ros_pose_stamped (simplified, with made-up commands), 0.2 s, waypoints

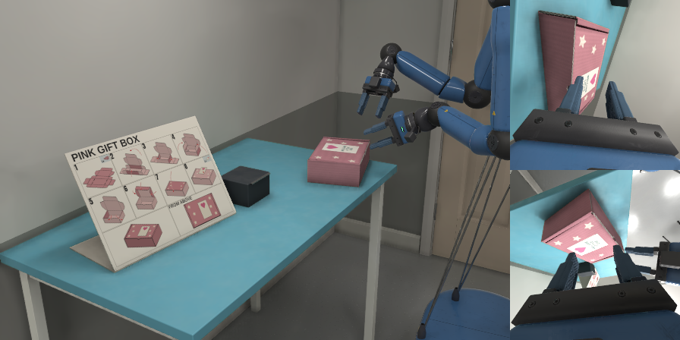R 494 -113 178, 15 57 -81, -97 25 0, 60. L 446 43 135, 90 12 -42, 42 5 91, 40. Base. Camera 16 1783 697, 41 -84 -35, -90 -43 -2
right_pose: {position: {x: 0.4936, y: -0.1131, z: 0.1780}, orientation: {x: -0.581, y: 0.754, z: 0.188, w: 0.244}}
right_gripper: {position: 0.0603}
left_pose: {position: {x: 0.4457, y: 0.0432, z: 0.1346}, orientation: {x: 0.557, y: 0.633, z: 0.404, w: 0.355}}
left_gripper: {position: 0.0402}
base: {forward: 0.0000, left: 0.0000, turn_left: 0.000}

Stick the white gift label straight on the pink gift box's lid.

finished: true
